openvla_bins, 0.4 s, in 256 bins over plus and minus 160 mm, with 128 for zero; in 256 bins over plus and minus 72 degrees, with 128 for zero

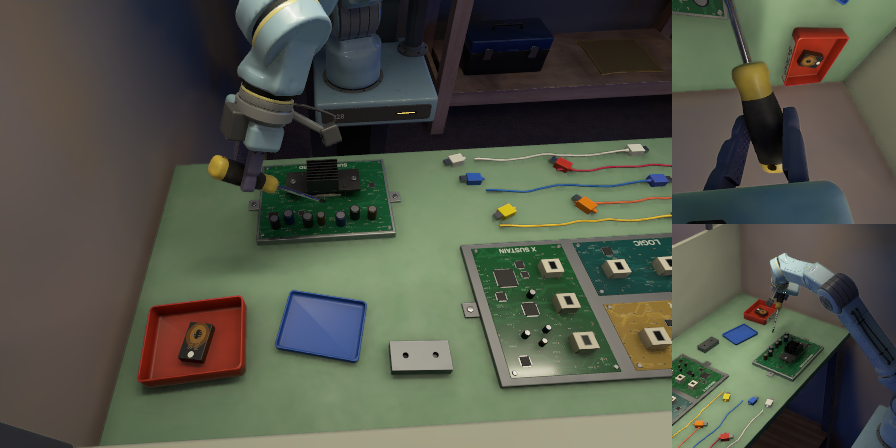R -116 -57 523, -31 82 48, 48 57 -66, 31. Camera 570, -3 -61 -79

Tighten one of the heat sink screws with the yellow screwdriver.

135 79 137 113 100 140 1
